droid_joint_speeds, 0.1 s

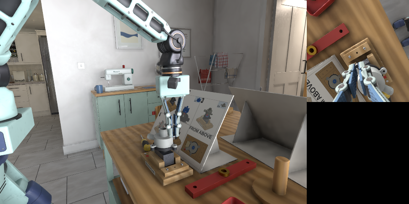R joints 48 49 44 87 -38 59 -71, 556 -190 166, 0 0 -100, -97 23 0, 7. Torso joints 369. Base. Camera 287 -657 374, 39 90 -20, 91 -40 -4

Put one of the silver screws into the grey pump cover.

[-0.31, -0.22, -0.02, 0.12, 0.20, -0.01, 0.66, 1.00, 0.000, 0.000, 0.000, 0.00]
